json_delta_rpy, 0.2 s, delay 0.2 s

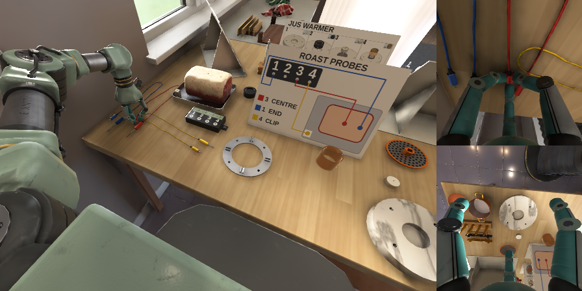R 334 -430 1123, 0 0 -100, 42 91 0, 142, tips 0 -82 147, 71 41 147, -71 41 147. L 471 588 875, -14 -3 -99, 69 -72 -8, 11, tips 0 13 145, 9 -7 145, -13 -8 144. Base. Head 25 51. Camera 92 32 1417, 57 27 -78, 43 -90 0

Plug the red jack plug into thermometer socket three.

{"right": {"position": {"x": 0.4, "y": 0.1, "z": -0.1}}, "left": {"position": {"x": -0.3, "y": 0.8, "z": 9.0}, "grip": 0.00, "thumb": {"thumb_x": 0.0, "thumb_y": -1.1, "thumb_z": -0.6}, "index": {"index_x": 0.8, "index_y": 2.2, "index_z": -0.1}, "middle": {"middle_x": -1.8, "middle_y": -1.0, "middle_z": 1.4}}}
